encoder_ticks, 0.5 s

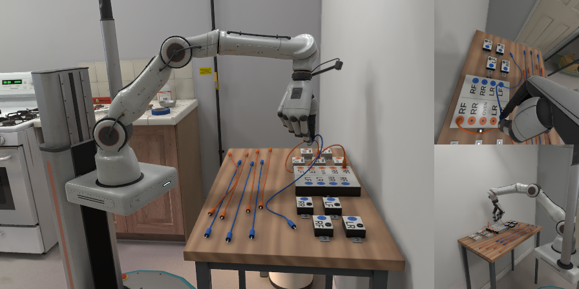R joints -29 37 61 -48 107 93, 670 291 1007, 10 36 -93, -8 -92 -37, 0, tips 21 54 176, 23 81 178, 9 64 89, -15 61 79, -31 60 72. Torso joints 468. Base. Camera 1008 -888 1347, -49 83 -28, 87 50 -6
1715,2472,2736,1499,3268,3109,0,21,54,176,23,81,178,9,64,89,-15,61,79,-31,60,72,468,0,0,2048

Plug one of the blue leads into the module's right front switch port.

1736,2386,2916,1480,2919,3207,0,23,69,171,25,66,173,9,64,89,-15,62,79,-30,59,73,468,0,0,2048
